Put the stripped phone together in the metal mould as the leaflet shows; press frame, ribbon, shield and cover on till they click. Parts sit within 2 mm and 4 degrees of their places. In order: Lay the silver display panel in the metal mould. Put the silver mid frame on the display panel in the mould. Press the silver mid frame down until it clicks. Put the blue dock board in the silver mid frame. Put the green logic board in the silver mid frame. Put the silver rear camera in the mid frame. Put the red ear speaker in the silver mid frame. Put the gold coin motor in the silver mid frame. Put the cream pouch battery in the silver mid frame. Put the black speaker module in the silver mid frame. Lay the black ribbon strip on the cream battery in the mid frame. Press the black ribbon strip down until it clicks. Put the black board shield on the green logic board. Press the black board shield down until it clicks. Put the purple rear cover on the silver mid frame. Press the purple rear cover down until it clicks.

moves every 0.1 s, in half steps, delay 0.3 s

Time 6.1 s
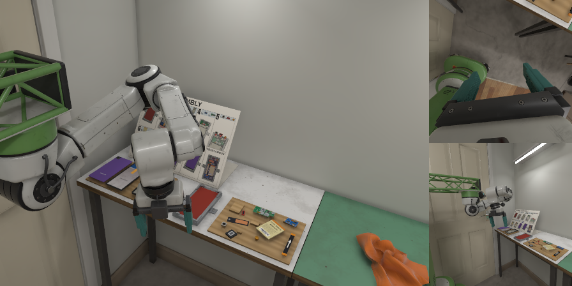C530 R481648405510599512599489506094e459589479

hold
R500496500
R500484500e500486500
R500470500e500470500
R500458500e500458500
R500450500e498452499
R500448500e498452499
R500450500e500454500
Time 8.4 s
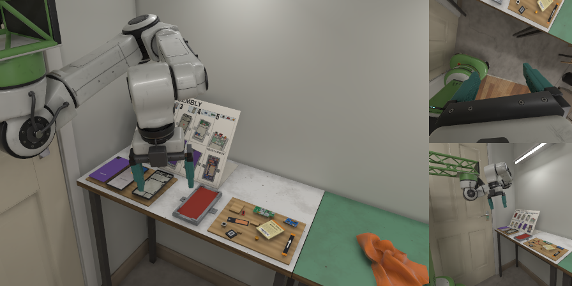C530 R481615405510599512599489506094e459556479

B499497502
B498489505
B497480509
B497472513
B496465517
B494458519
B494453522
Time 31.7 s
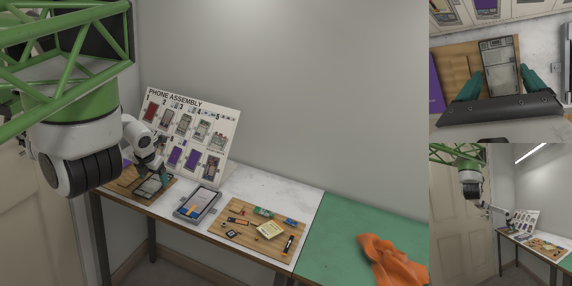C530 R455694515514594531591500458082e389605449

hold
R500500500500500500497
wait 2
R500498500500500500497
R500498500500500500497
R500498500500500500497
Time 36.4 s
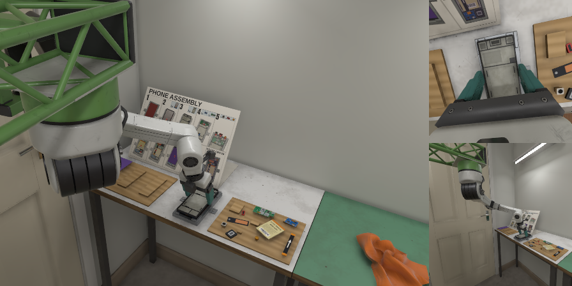C530 R497693493515594530590500455075e413608463

R500502500500500500507
hold
hold
hold
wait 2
R500496500
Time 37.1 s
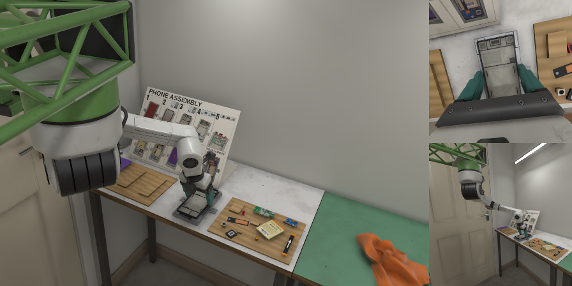C530 R498694493515594530590500455080e413608463

R500492500
R498486499
hold
hold
hold
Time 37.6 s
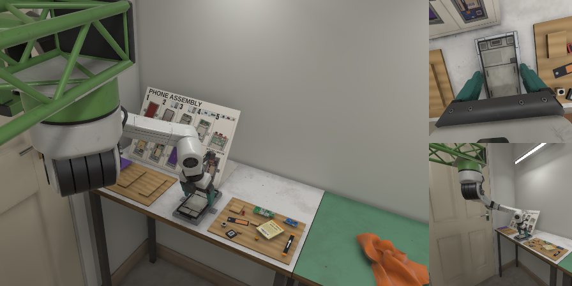C530 R497693493515594530590500455082e413607463

R502498501500500500484
hold
hold
hold
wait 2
R500500500
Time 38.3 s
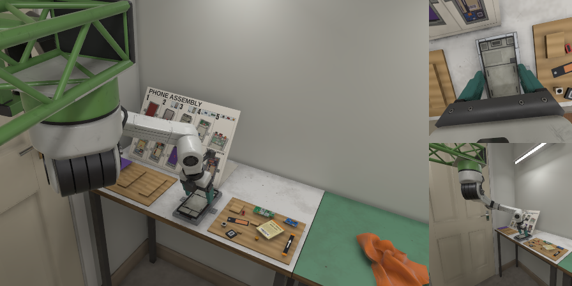C530 R498692493515594530590500455066e413607463

R501506503
R503510503
R503514503
R501520503
R502526501
R500530500
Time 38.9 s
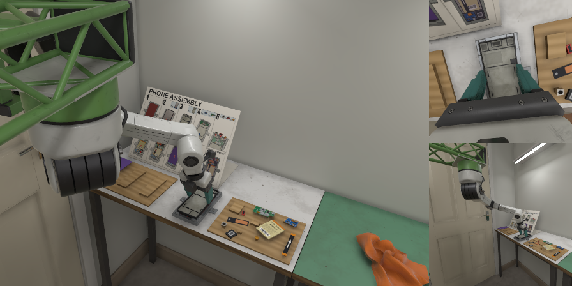C530 R498693494515594531590501456066e413607464

hold
hold
R502522501
R502516501
R502510501
R502504501499502497500
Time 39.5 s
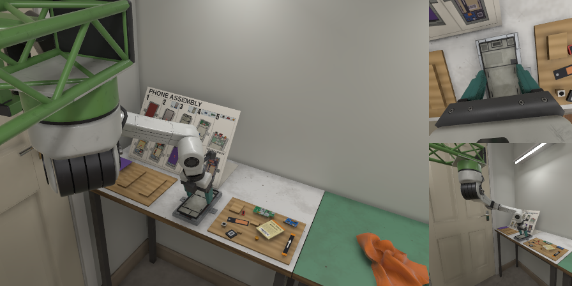C530 R498693494514594531590501456066e414608464

hold
R502504501
hold
hold
R500496500501500498482
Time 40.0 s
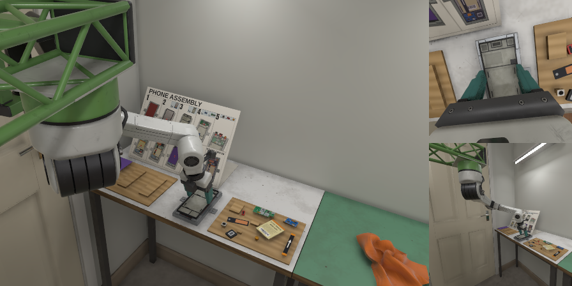C530 R498693494515594530589501455066e414607464

R503486499
R517464494
R537450489500502500500
R565456483500504500500
R586472479500504500500
R597488474500506500500
R600496471501506498500
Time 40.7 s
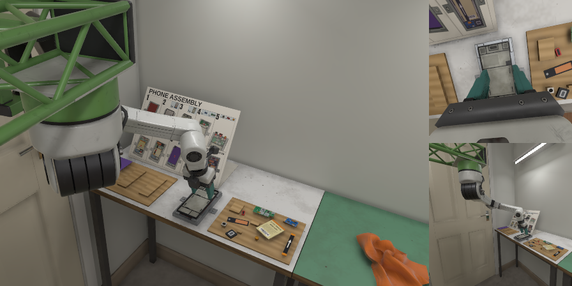C530 R503686493515594530589500455048e418604466

R602500472501504498500e597508515
R604500473503504499500
R604498473503506499500
R602500472
R602500472500504500500
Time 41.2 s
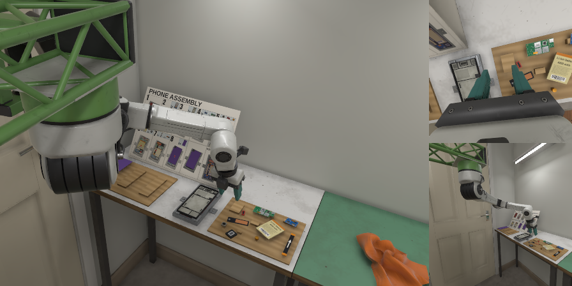C530 R529683486517594530587500451048e442606471

R602500472503506499500
R599500473503506499500e595502484
R597502474501504498500e594500480
R591508476501504498500
R580518478503504499500
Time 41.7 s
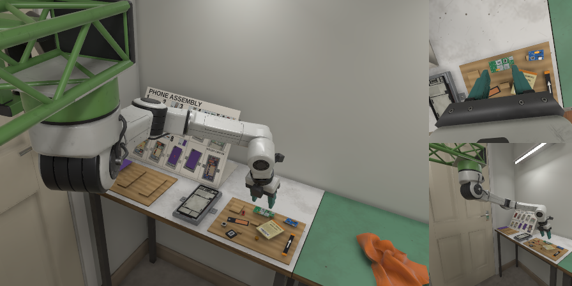C530 R555684478519593530585500447048e467608469

R554524485
R530526490501502498500
R510516497
hold
R500500500
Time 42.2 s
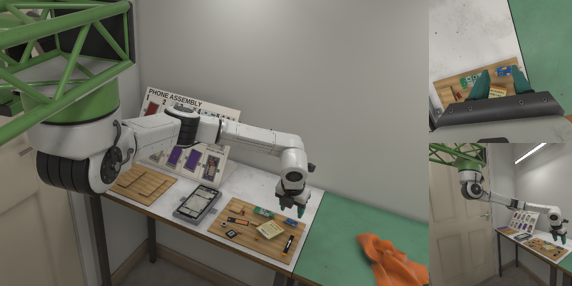C530 R575688473520593531583500444048e484611462

hold
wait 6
R500514504500502500500
R501530509
R501534507
R501522503
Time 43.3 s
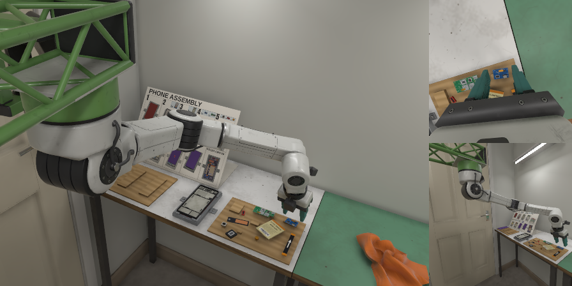C530 R576689473521593531583500444048e484612462

R500510500
hold
hold
R500500500500500500497
hold
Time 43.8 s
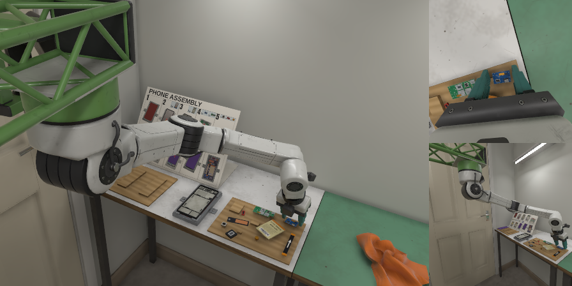C530 R576695474521593530582500443048e485615460

hold
R500498500500500500496
hold
R500500500500500500497
hold
R499500497500500500497
hold
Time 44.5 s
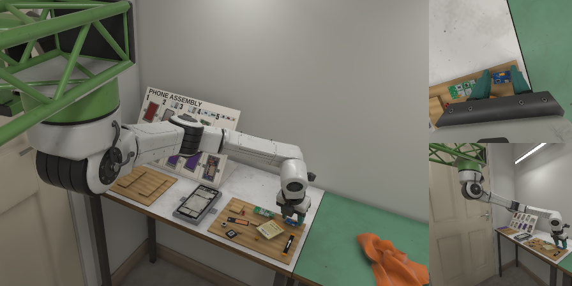C530 R576695475521593530582500443041e485615460

hold
R500498500
R500490500
R497476501
R486456503
R469444503e466464525
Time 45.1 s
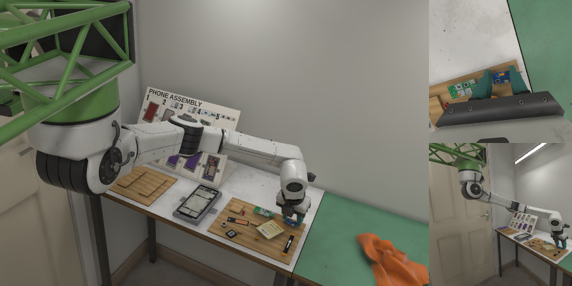C530 R576695474521593530582500443039e485615461

R440448504500498500500
R414466504499496502500
R398484507499494502500
R394494507
R394498507500496500500e401492516
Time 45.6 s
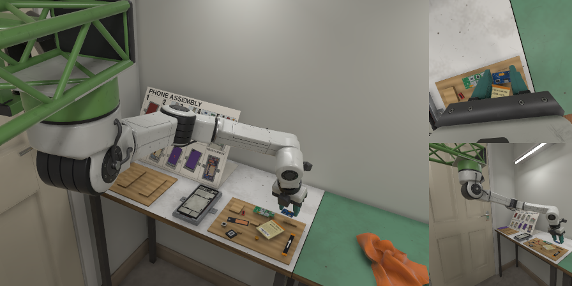C530 R567684475521593531583500444039e473608467

R394500507500494500500e400488512
R394500507
R391500508499496502500
R393500509499494502500
R394500507
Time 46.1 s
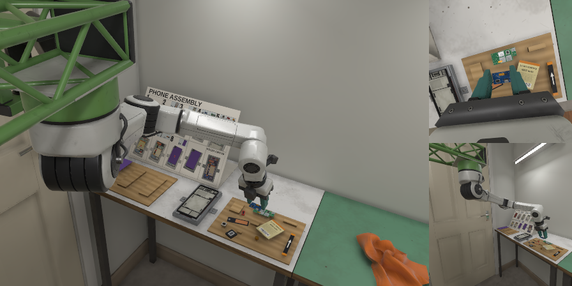C530 R539683477520593532585500448039e446606471

R395500505500496500500
R394500507500494500500
R396502508
R400508507499496502500
R412520505499496502500
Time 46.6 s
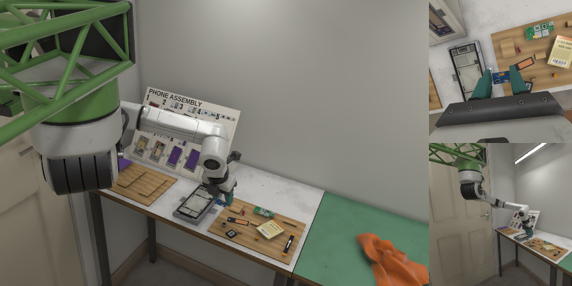C530 R511683479518593532587500451039e419603467

R427532505500496500500
R452536502
R476534501
R494522500
hold
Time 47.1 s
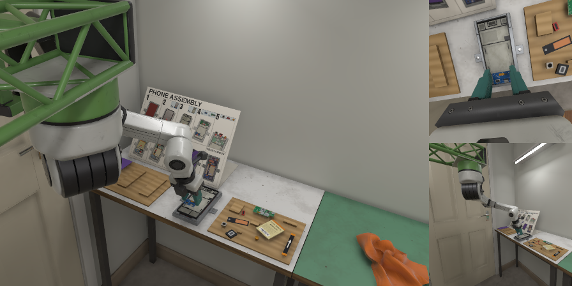C530 R488688481517593533589500454039e401603459

hold
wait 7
R500502500500498500500
R501506498
R501506498
R500504500
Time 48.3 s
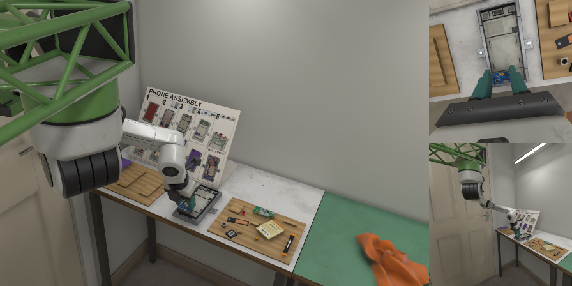C530 R487692481517593533589500454039e401604458

R500502500
hold
hold
R500500500500500500508
hold
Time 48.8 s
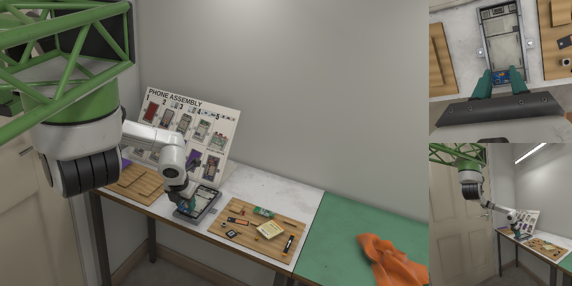C530 R487693481516593533589500455039e401605458

hold
hold
hold
hold
hold
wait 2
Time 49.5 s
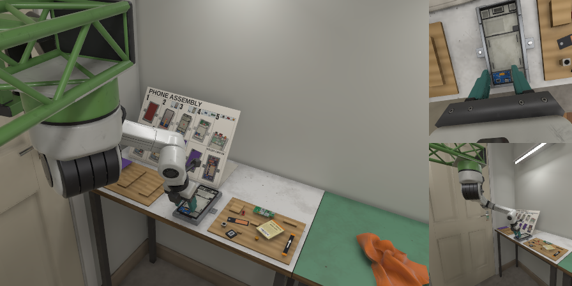C530 R487693481516593533589500455047e401605458

hold
R501494498500500500532
R503484499
R519468501
R538458502
R566464503
R585478504498500499500
R597490505
R597496505500498500500
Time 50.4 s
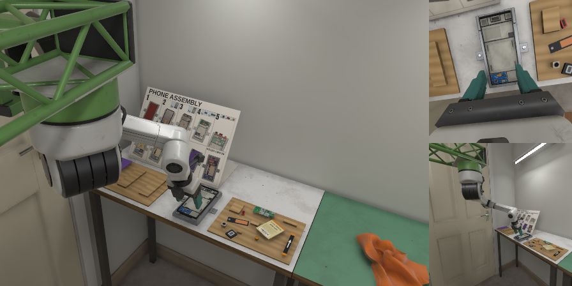C530 R492686481516593533589500455072e407602462

R599498505
R600498503
R600498503500500500500
R599500505
R597500505e597506505
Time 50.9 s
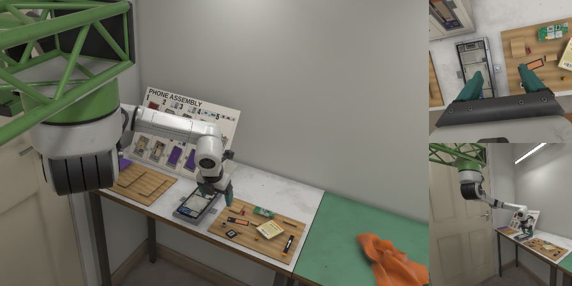C530 R517684482516593533590500456079e432606469

R594502503500500500500e597502500
R587508503
R577514503500500500500
R552518504
R529520503
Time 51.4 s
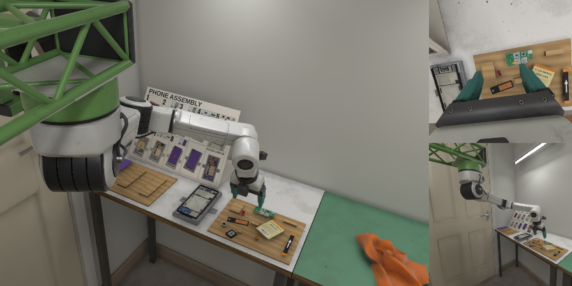C530 R543685483515593532590500456079e457608470

R511514500
hold
R500500500
hold
hold
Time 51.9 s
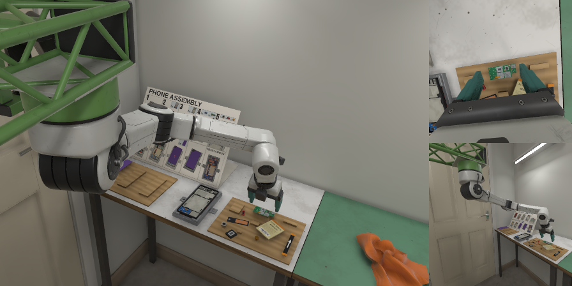C530 R553689484515593532590500456079e465611468

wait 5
R502516505
R506530511
R505532509
R503522503498502499500
R500512500
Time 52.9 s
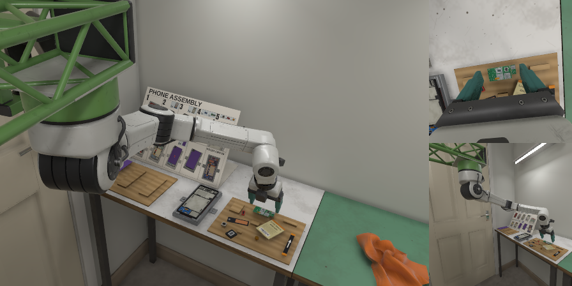C530 R553692485515593532590500456079e465613467

R500504500500500500500
hold
hold
hold
R500500500500500500497
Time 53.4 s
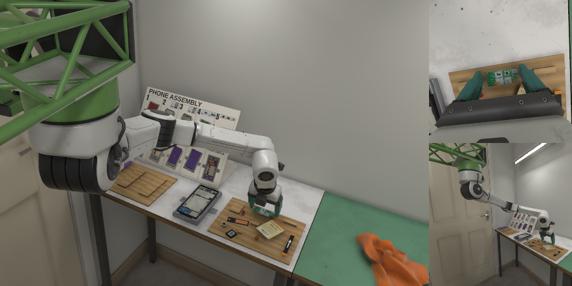C530 R554695485516594532590500456079e466614467

R500500500500500500496
hold
hold
R501498498500500500497
hold
R500500500500500500497
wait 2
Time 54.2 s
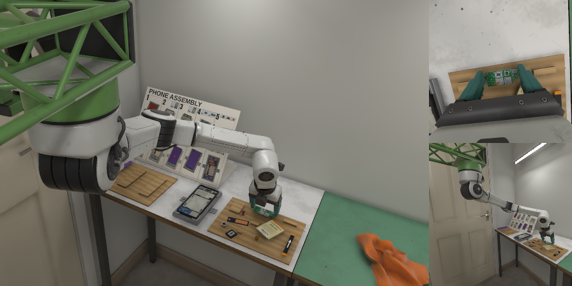C530 R554695485516594532590500456072e466614467

hold
R500494500
R500486500
R490470503
R475454509
R454452518e448466518
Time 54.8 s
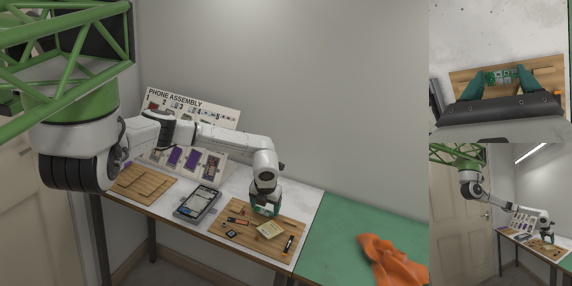C530 R554694485516594532590500456070e466614467

R432466524
R415482530
R407492532
R405496533
R405500533e412488495
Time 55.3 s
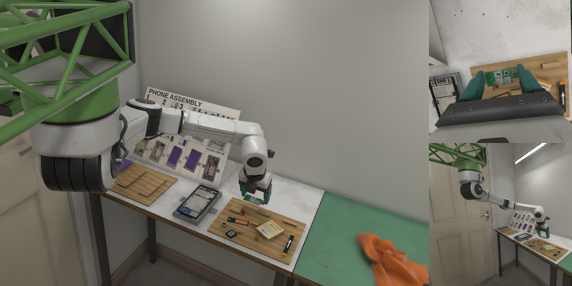C530 R540685490516593532590500456070e451608470

R407502534
R410502531
R415508528
R422518527
R442526522
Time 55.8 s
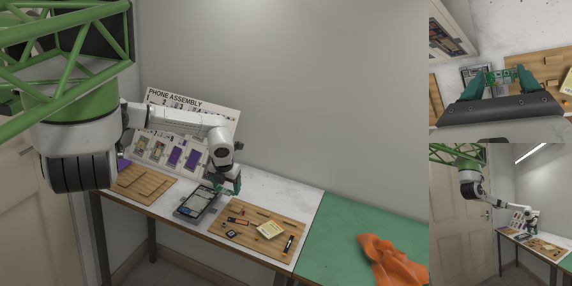C530 R516685499516594532590500456070e428606469

R467528513
R485522505
R496510500
hold
hold
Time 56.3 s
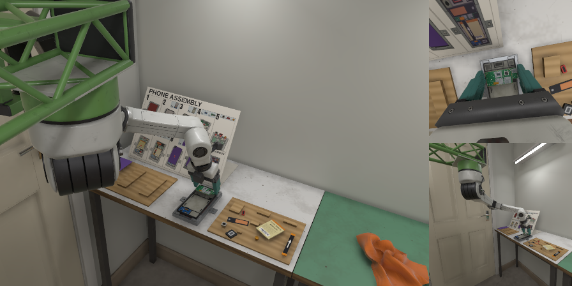C530 R503691503516594531590500456070e418608465

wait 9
R500502500
R500506500
R500508500500502500500
R501506498
hold
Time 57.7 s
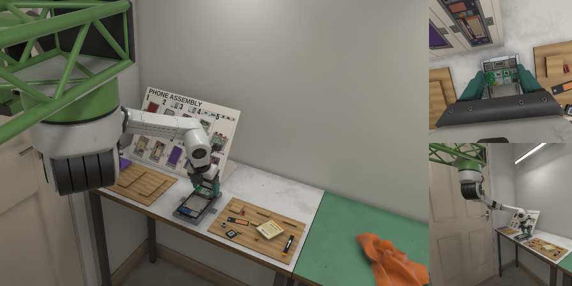C530 R503692504516594532590500456070e419609465

hold
hold
hold
R497500501
hold
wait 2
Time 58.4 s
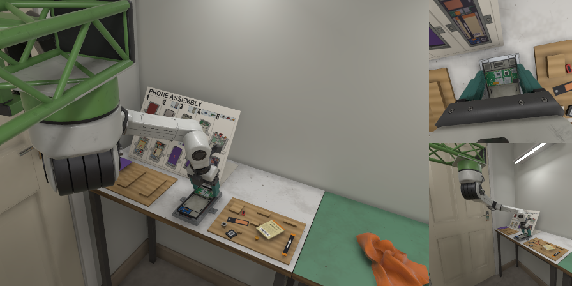C530 R503693503516594531589500455070e419609465

R501498498500500500508
hold
hold
hold
hold
R500500500
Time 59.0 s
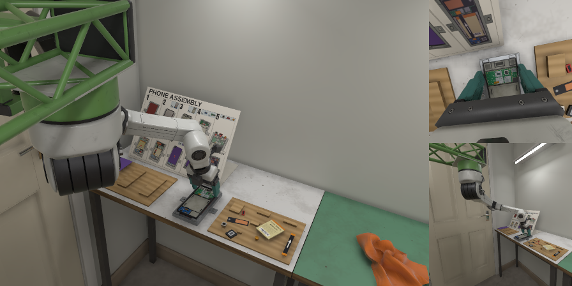C530 R503693503516594531589500455078e418609465

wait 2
R500492500500500500460
R501484496500500500460
R510472476500500500460
R522464451
R534470427497500501460e517482511
R540484411497500503460
R543496403497500503467
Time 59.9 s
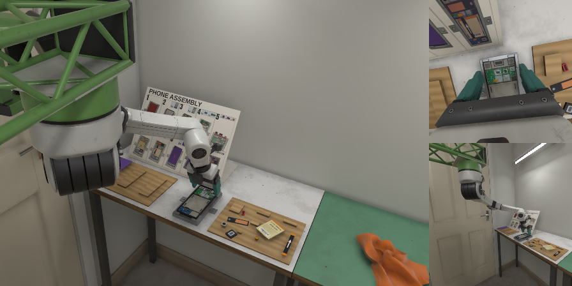C530 R504689500516594531589500455070e418607466

R543498403497500501500
R541502409496500500500
R537506418
R527510438497500501500
R518512460
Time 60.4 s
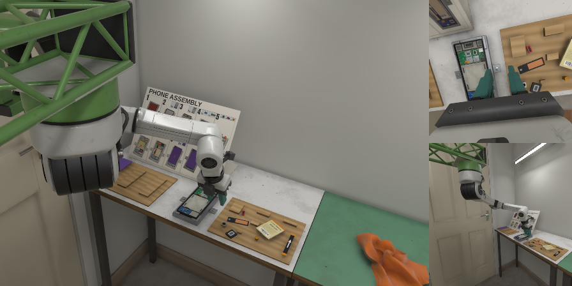C530 R514686477515594529589500455025e428608468

R507510481
hold
R500500500
hold
hold
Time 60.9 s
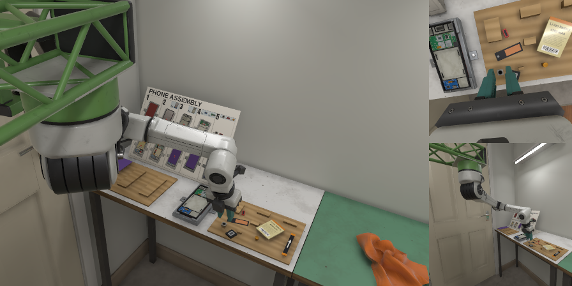C530 R520688465514595528589500455024e433612468

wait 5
R500516506499500502500
R499532513
R500534511500502500500
R499524504
R500512500
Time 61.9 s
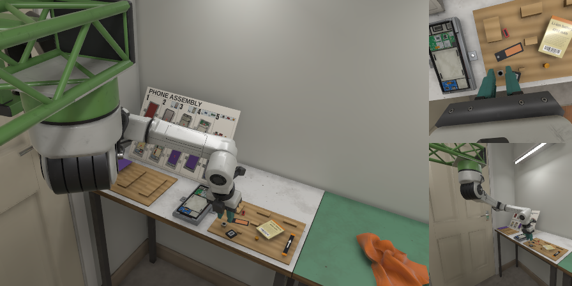C530 R520692467514595527589500455024e434613468

hold
hold
hold
R500500500500500500497
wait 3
R500498500500500500496
hold
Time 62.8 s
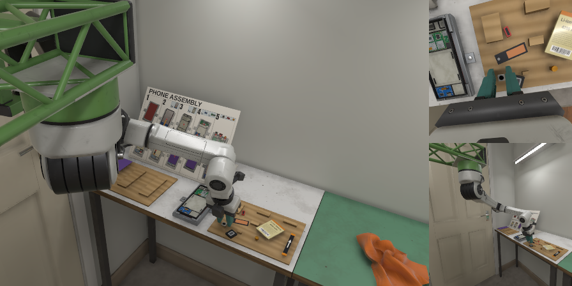C530 R520695467514595527589500454024e434615467

R500498500500500500497
hold
R500500500500500500497
hold
hold
